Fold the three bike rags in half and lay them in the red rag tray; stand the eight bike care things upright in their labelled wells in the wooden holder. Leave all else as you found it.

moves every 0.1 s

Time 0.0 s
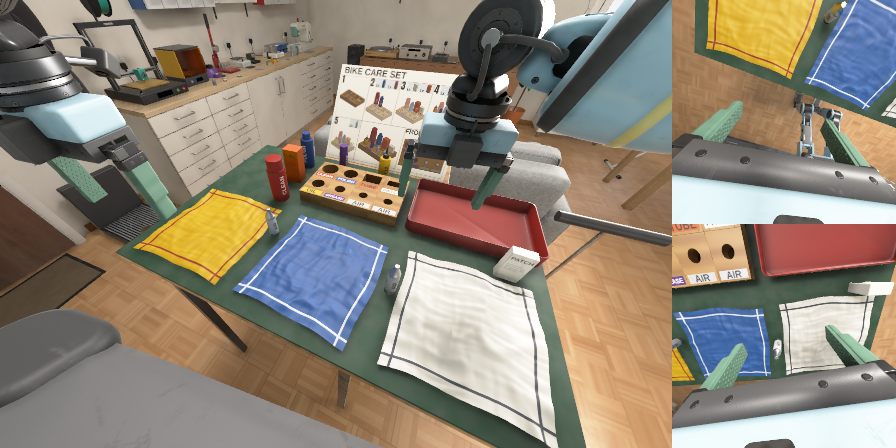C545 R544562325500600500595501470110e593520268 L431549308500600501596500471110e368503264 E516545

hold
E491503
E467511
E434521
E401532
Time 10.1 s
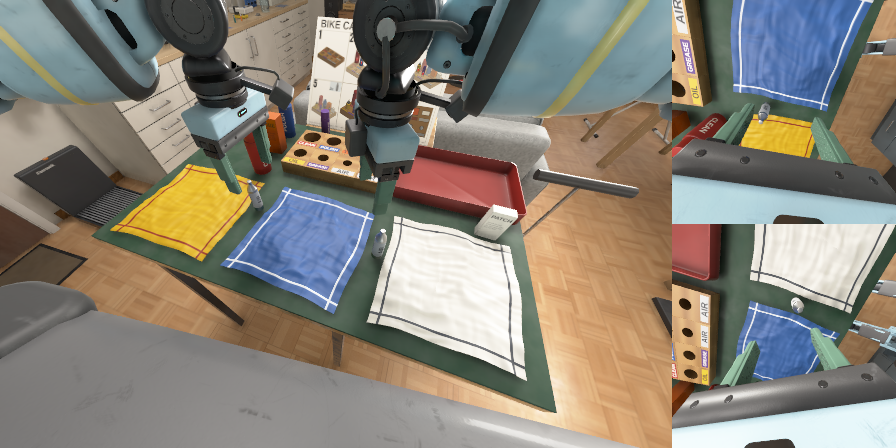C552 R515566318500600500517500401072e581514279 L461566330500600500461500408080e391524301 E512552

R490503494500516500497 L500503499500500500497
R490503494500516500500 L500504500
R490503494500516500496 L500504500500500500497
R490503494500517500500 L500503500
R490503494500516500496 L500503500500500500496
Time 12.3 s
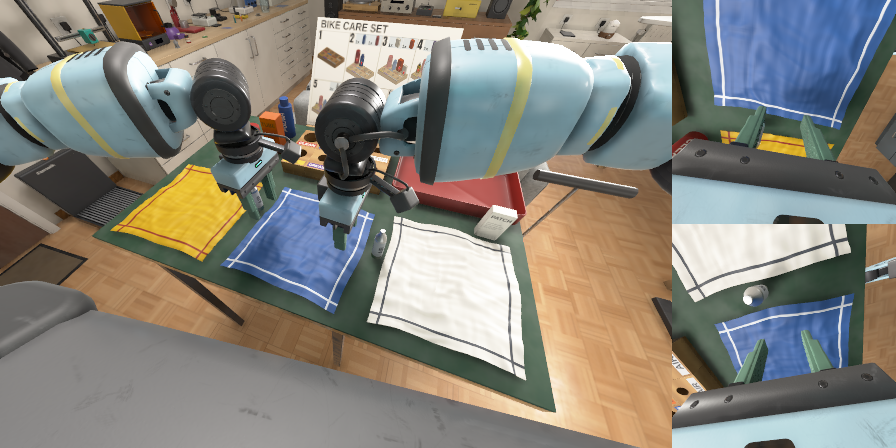C552 R504587312500600500461500408048e574519283 L461587330500600500461500408049e390534302 E512552

R500502500 L500501500
R500503500 L500503500
R500506500 L500506500e500499500
R500508500 L500508500
R500511500 L500511500
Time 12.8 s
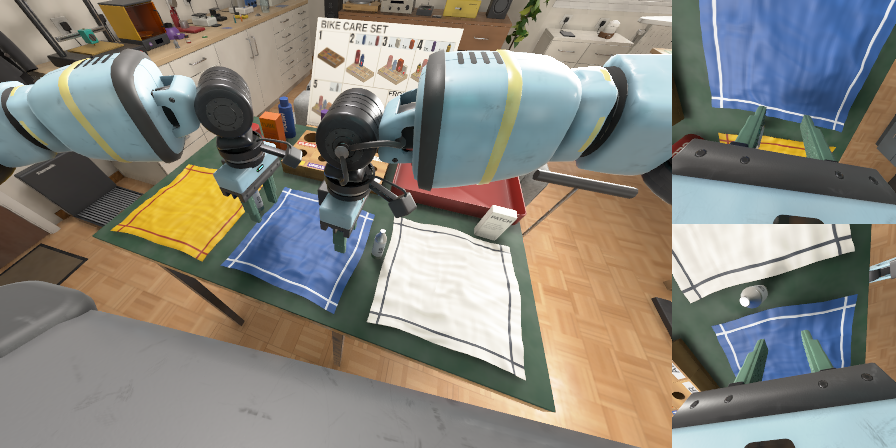C552 R504589312500600500461500408048e574520283 L461589330500600500461500408049e390534302 E512552

R500514500 L500514499
R500516500 L500516500
R500517500 L500517500
R500516500 L500516500
R500515500 L500514500
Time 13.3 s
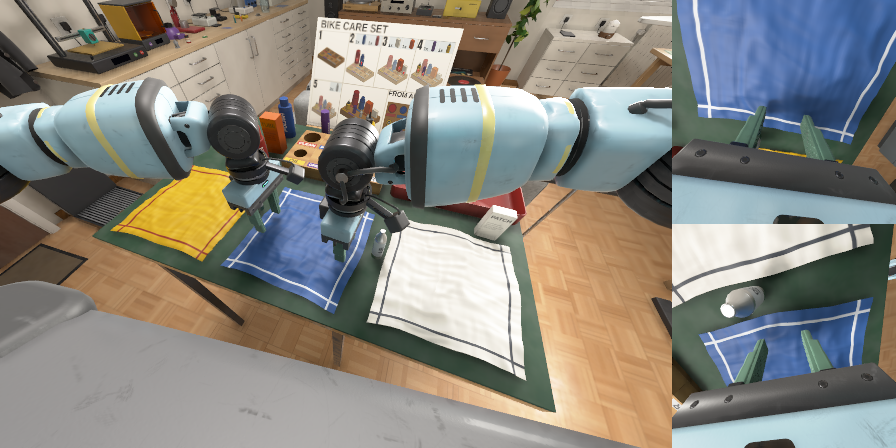C552 R505599312500600500460500408048e574525284 L461599330500600500461500408049e390538302 E512552

R500512500 L500512500
R500509500 L500510500
R500506500 L500506500
R500504500 L500504500
R500502500
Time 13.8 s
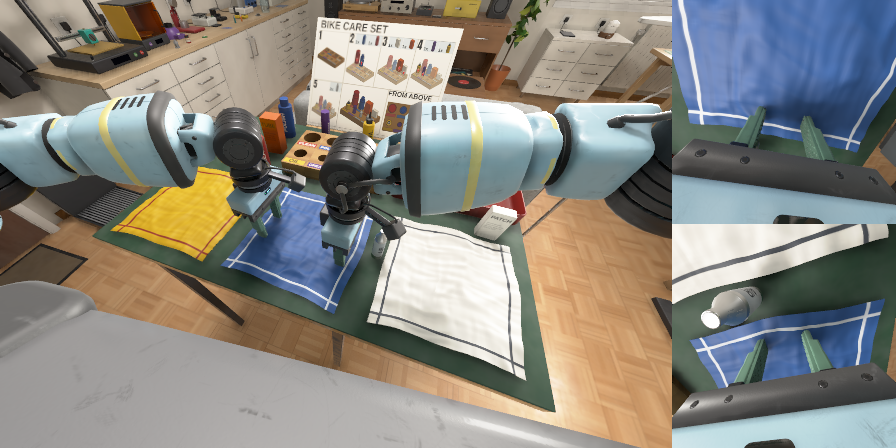C552 R505603312500600500460500408048e573528285 L461603330500600500461500408049e390540303 E512552

hold
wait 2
R500501500 L500501500
R500502500 L500502500
R500503500 L500503500
R500502500 L500503500
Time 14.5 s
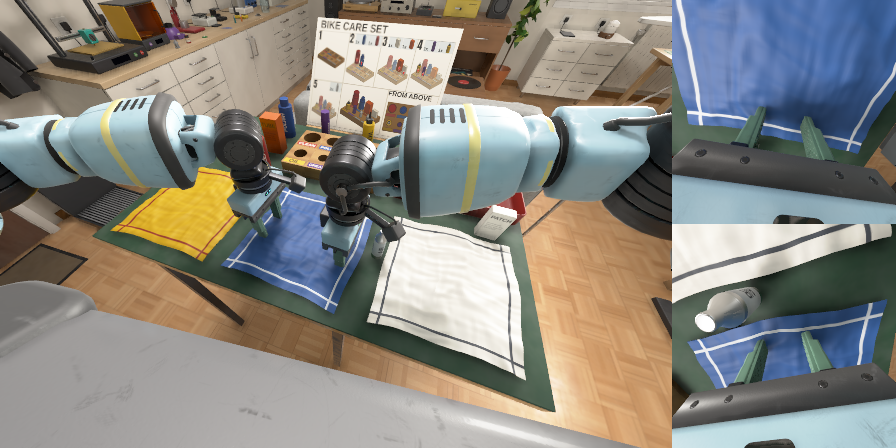C552 R505604312500600500460500408048e573528285 L461603330500600500461500408049e390541303 E512552

R500502500 L500503499500500500497
hold
hold
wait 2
R500501500500500500495 L500503500499500500497
R500501500500500500490 L500502500499500500490
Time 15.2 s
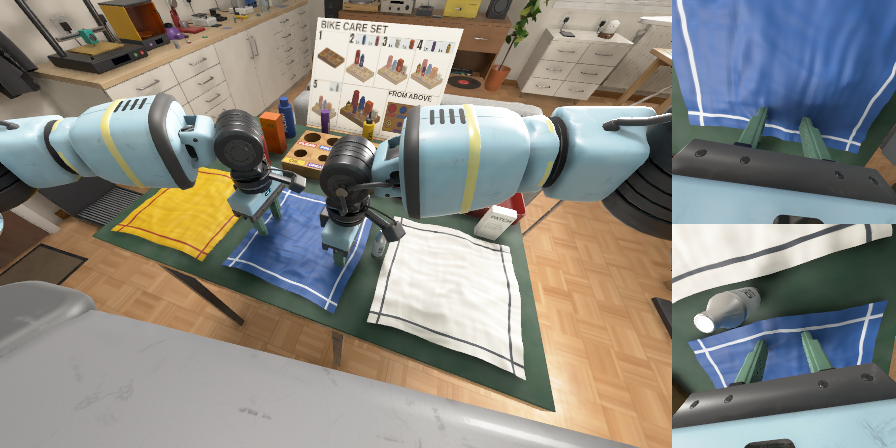C552 R504604312500600500460500408041e573528285 L461603331500600500461500408039e390541303 E512552

hold
R500501500500500500496 L499502499500500500497
hold
hold
R500501500500500500495 L499502499499500500495
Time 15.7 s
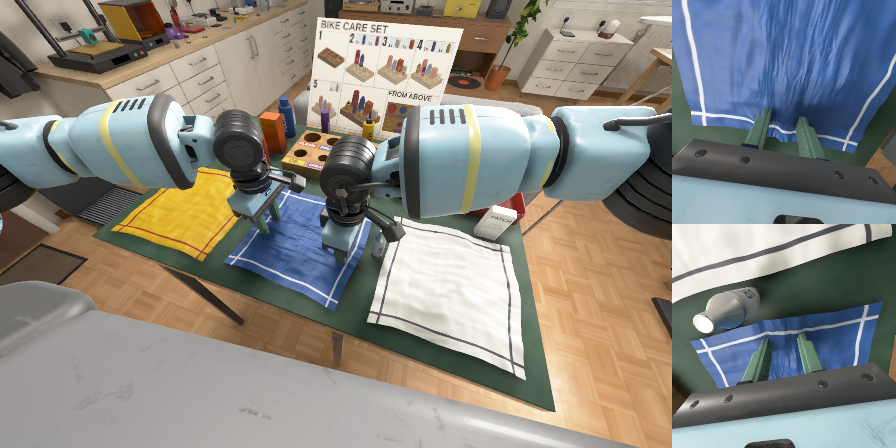C552 R504604312500600500460500408031e573528285 L461603330500600500461500408031e390541303 E512552

hold
hold
R500501501500500500495 L500502500500500500495
hold
hold
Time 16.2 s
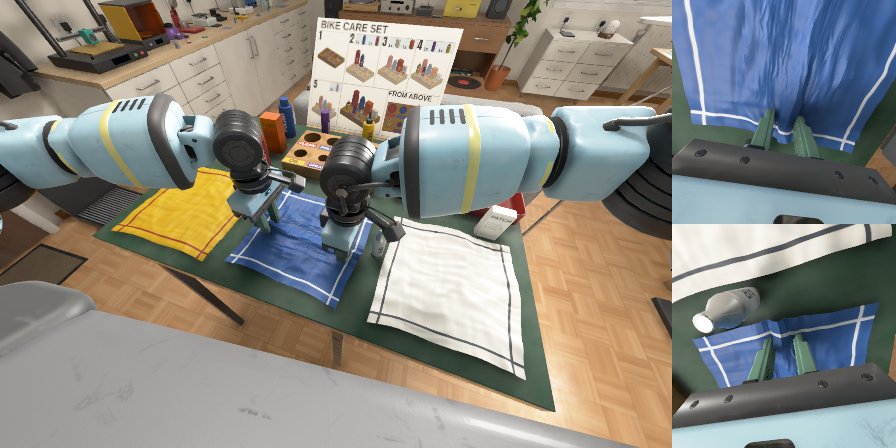C552 R504604312500600500461500408026e573528285 L461603330501600500461501408026e390541303 E512552

R500501500500500500495 L499502500499500500495
hold
hold
R500501501500500500496 L499502499500500501495
hold
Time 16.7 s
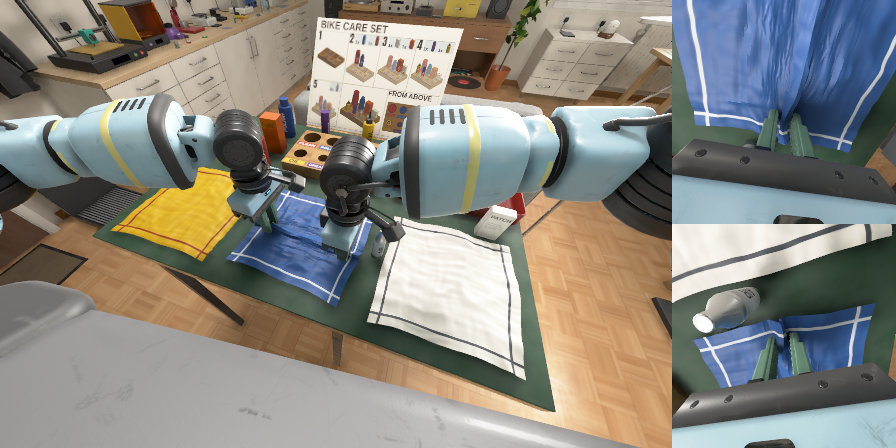C552 R504604312500600500461500408018e573528285 L461603330500600500461500408017e390541303 E512552

hold
R500501500500500500495 L500502500499500500496
hold
hold
R500501500500500500496 L499502499500500500496
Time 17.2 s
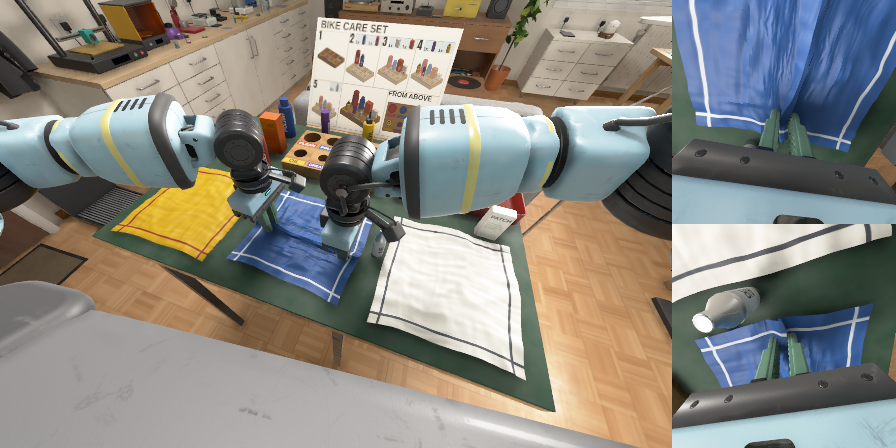C552 R504604312500600500461500408009e573528285 L461603330500600500461500408010e390541303 E512552

hold
hold
R500501501500500499497 L500502500499500500497
hold
R500501500500500500505
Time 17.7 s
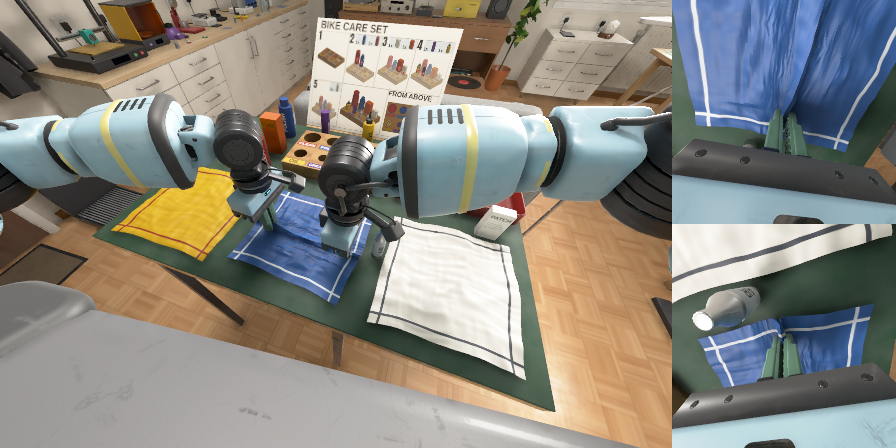C552 R504604312501600500460500408003e573528285 L461603330500600499461500408006e390541303 E512552

R500501500500500500495
hold
hold
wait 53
R500500500 L500501501
R500498500 L500499501
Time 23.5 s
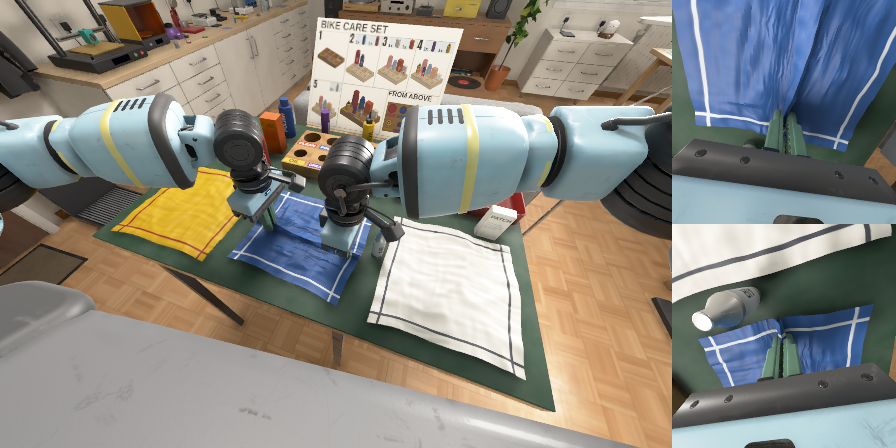C552 R504604312501600500461500408002e573528285 L461603330500600499461499408004e390541303 E512552

R500495500 L500496501e500494500
R500492500 L500492500500500500495
R500489500 L500488499
R500486501 L500486500
R500484501 L500485501
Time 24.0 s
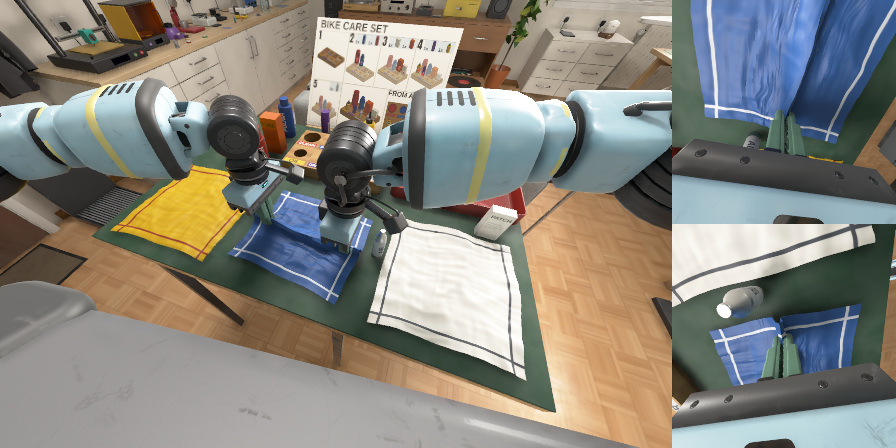C552 R504598312501600500460500408002e573525284 L461597330500600499460500408002e390538302 E512552

R500483500 L500483500
R500483500 L499483500
R500482500 L500483500
R501482500e501489497 L500483500
R501483500e500489497 L500483501
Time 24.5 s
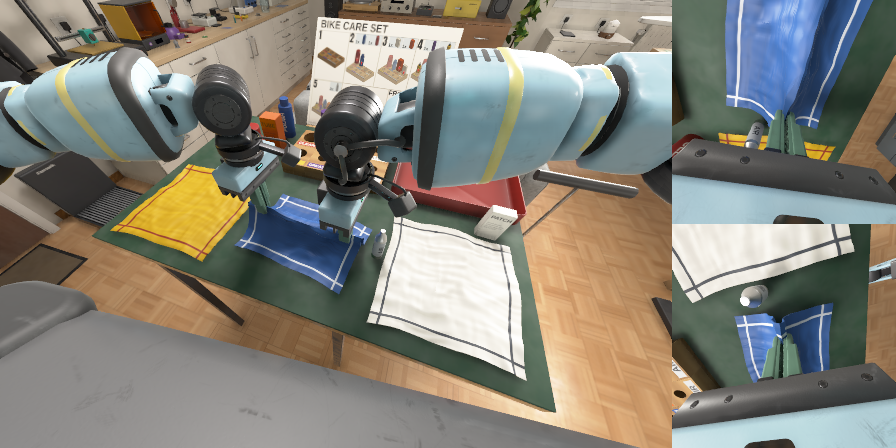C552 R504589311500600500461500408002e574520283 L461589330501600499460500408002e390534302 E512552

R500483500e500490497 L500483500
R500483500e501491497 L500482500
R500482500 L500482501
R500483500 L500483501500500501500
R500482500 L500483500
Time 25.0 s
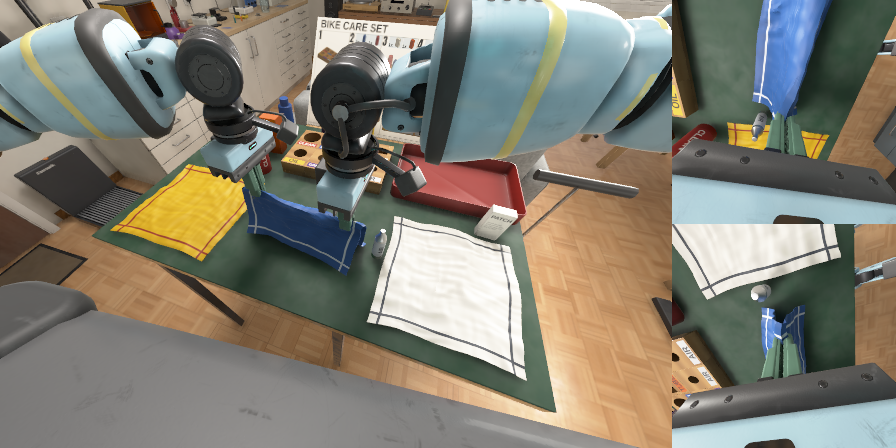C552 R504578311500600500461500408002e574515281 L461578330500600499460499408002e390530302 E512552

R500481501 L500482500e500489498
R500481500 L500480500
R500479500 L500479500
R500477500 L500478501
R500477500 L500477501
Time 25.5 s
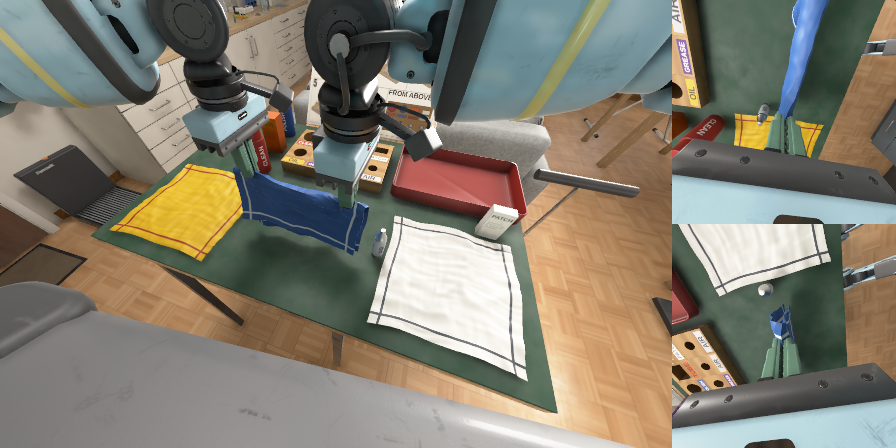C552 R504566311500600500461500408002e574510279 L461566330500600499460499408002e391524301 E512552

R500475500 L500475500
R500475500e497486495 L500474500
R500476500 L500476500
R500478500 L500478501
R500483500 L500483500
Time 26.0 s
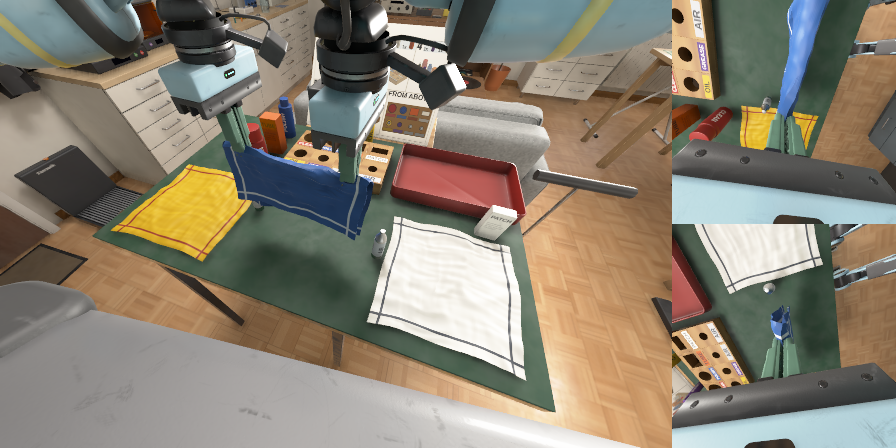C552 R504554312500600500461500408002e573504277 L461554330500600499460499408002e393519301 E512552

R500486500 L500486500
R500490500 L500490500
R500494501 L500494501
hold
R500500500 L500500500
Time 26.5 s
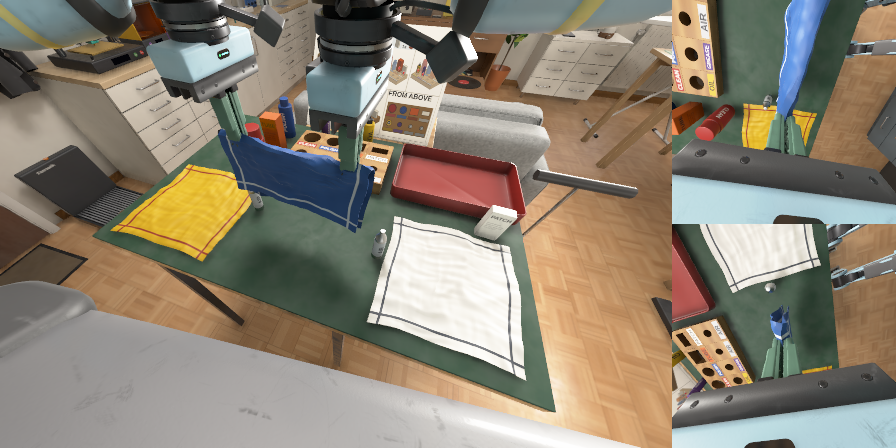C552 R504550312500600500461500408002e572502276 L461550330500600499460499408002e394517301 E512552

hold
hold
hold
hold
hold
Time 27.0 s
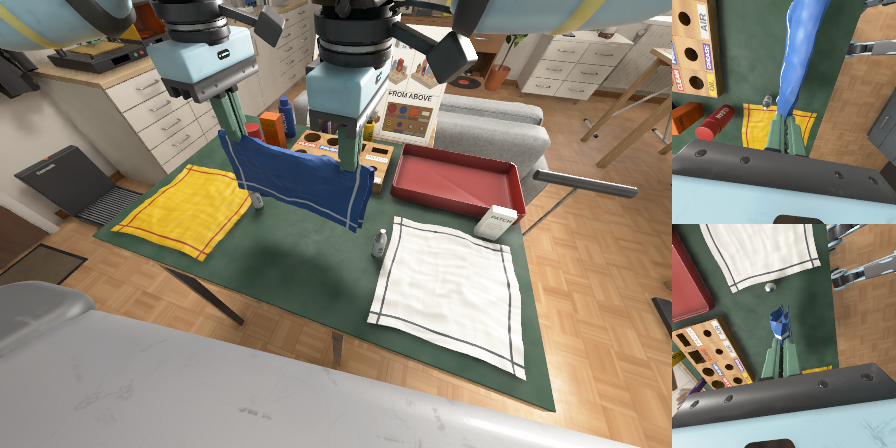C552 R504550312500600500461500408002e572502276 L461550330500600499460499408002e394517301 E512552

hold
hold
hold
hold
hold
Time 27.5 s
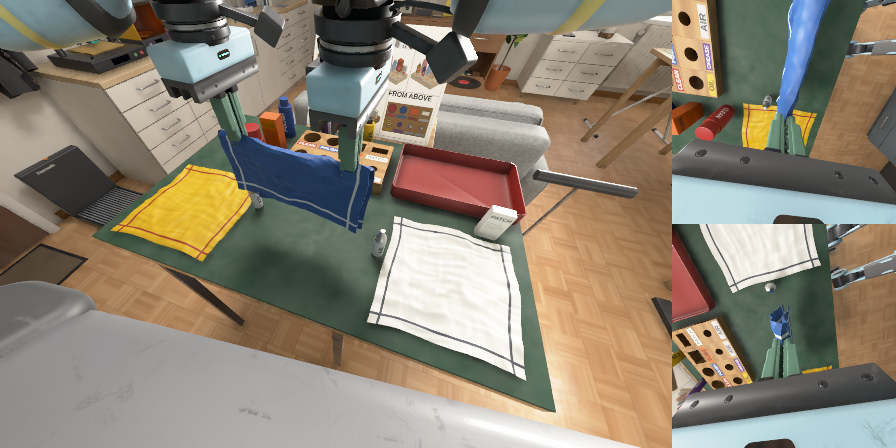C552 R504550312500600500461500408002e572502276 L461550330500600499460499408002e394518301 E512552

hold
hold
hold
hold
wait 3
R501499502 L501499501501499500500
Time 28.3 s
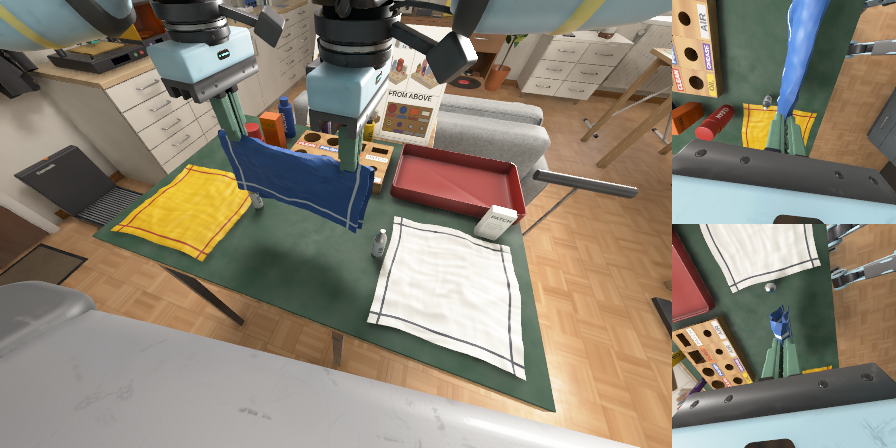C552 R504550312500600500461500408002e572502276 L461550330500600499460499408002e394518301 E512552

R503499503 L502499502
R505499506501499500500 L504499503501499500500
R508498509501497500500 L506498505501498499500
R510497512502497499500 L509497507502497499500
R512497515502496499500 L511497509502496499500
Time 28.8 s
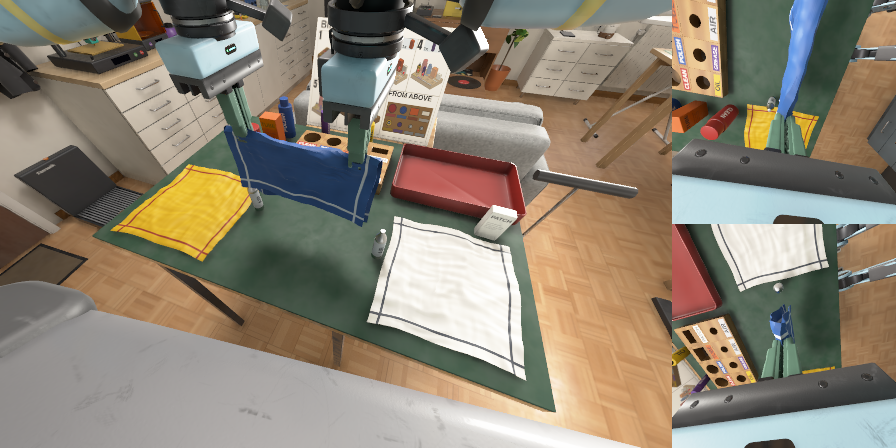C552 R508549316501600502463502407002e573503276 L464549333501600502464502407002e396517302 E512552

R514496517502495499500 L512496510503495499500e511493503
R515496518503495499500 L513496511503495499500
R515496517503496499500 L512496510503496499500
R513496516503496499500 L511497509502496500500
R511498513502496499500 L509497508502496500500
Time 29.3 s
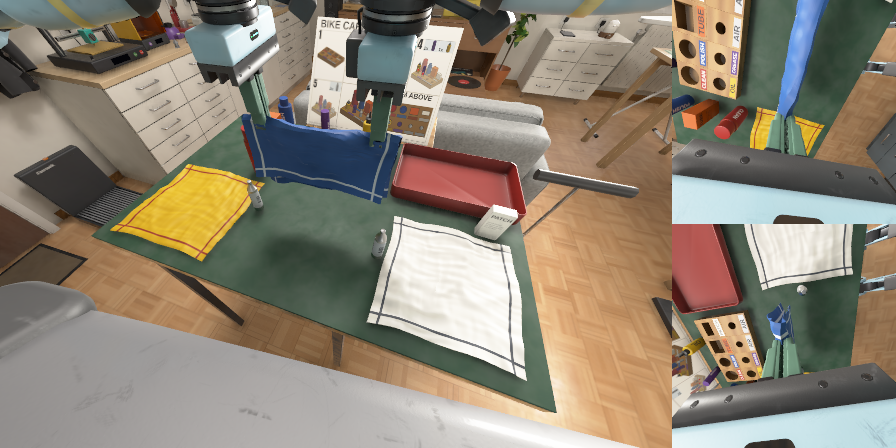C552 R515546324502600506471506405002e575504276 L470546337502600506471506405002e403514304 E512552

R509498510 L507498506502497499500
R505498507501499500500 L505498504
R502499504501499500500 L502499502501499500500
L501500501
R501500500
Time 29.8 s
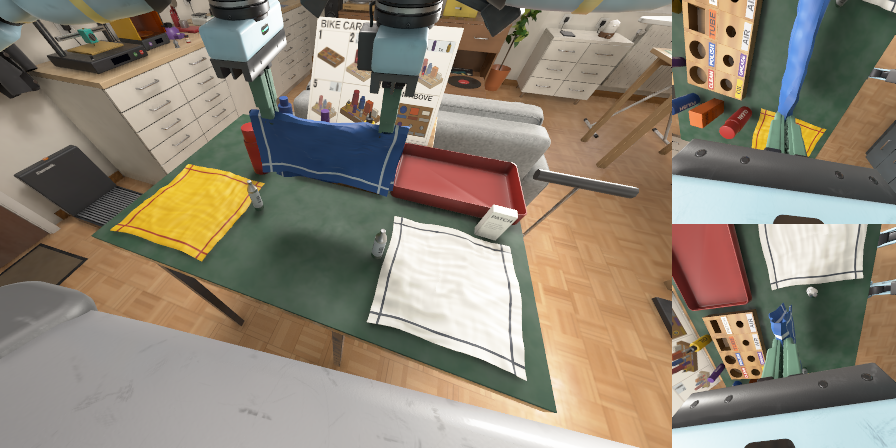C552 R519545328503600508474509404002e576504276 L473546340502600509475509404002e405513305 E512552

hold
hold
hold
B501498499
B503493497
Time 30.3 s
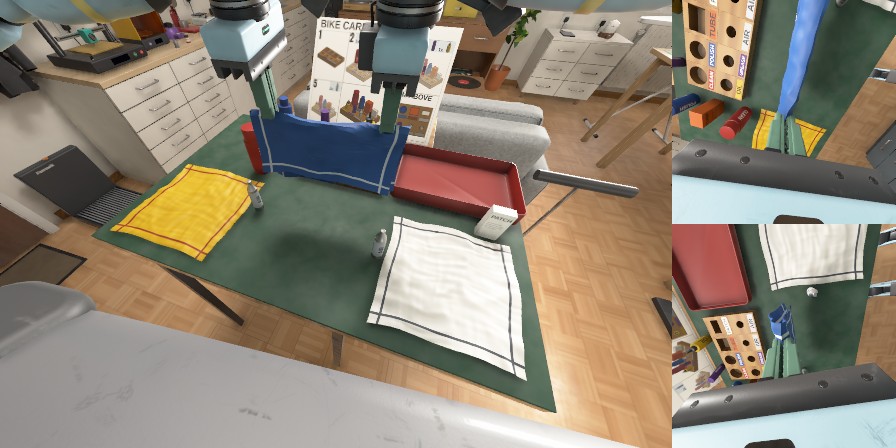C552 R519545328503600508474509404002e577504276 L473546340502600509475509404002e405513305 E512552

B507487493
B510480489
B513474486
B515470485
B516468484
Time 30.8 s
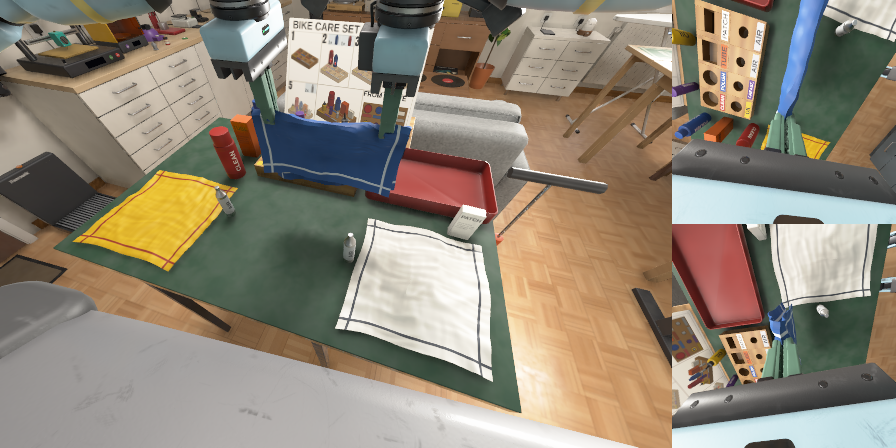C552 R519545328503600508474509404002e576504276 L473546340502600509475509404002e405513305 E512552

B516467483
B516467483
R500500500 B515470484
B513474486
B510479489
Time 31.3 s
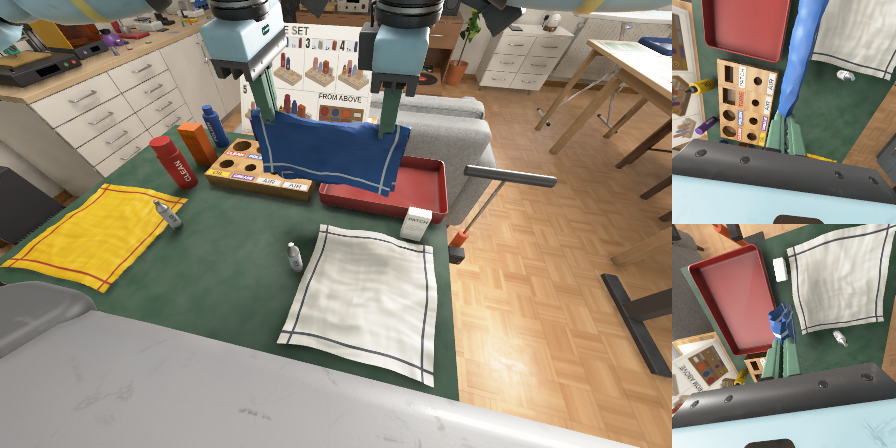C552 R519546328502600508474508404002e576504276 L473546340502600508475509404002e404513304 E512552

B507485492
B504493496
hold
L497500500
hold
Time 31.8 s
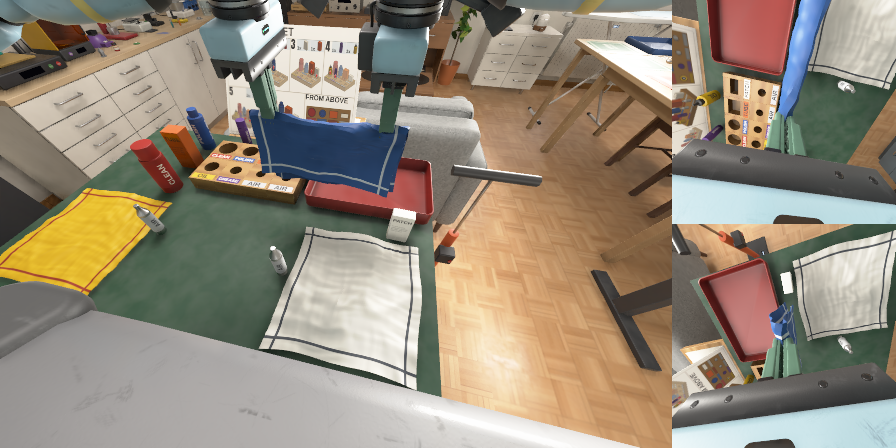C552 R519546328503600508475509404002e576504276 L473546340502600509475509404002e405513304 E512552

hold
hold
hold
hold
hold
